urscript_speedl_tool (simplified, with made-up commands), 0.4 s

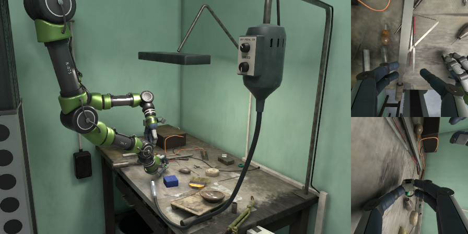R -53 602 1371, 44 39 81, 14 -92 36, 16, tips 0 -17 145, 12 16 146, -12 16 146. L -124 522 1482, 0 100 0, 45 0 -89, 43, tips 0 31 146, 12 -29 146, -12 -29 147. Base. Camera 645, 0 25 97, 100 -1 0

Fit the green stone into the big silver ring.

right: speedl(in_tool([0.015, -0.010, 0.012, 0.10, 0.01, -0.74]), a=5)
right: rq_move(254)
right: set_thumb([0.000, 0.000, 0.000])
right: set_index([0.000, 0.000, 0.000])
right: set_middle([0.000, 0.000, 0.000])
left: speedl(in_tool([0.001, -0.001, 0.000, 0.00, 0.00, 0.00]), a=5)
left: rq_move(167)
left: set_thumb([0.000, 0.000, 0.000])
left: set_index([0.000, 0.000, 0.000])
left: set_middle([0.000, 0.000, 0.000])
set_base([0.000, 0.000, 0.000])
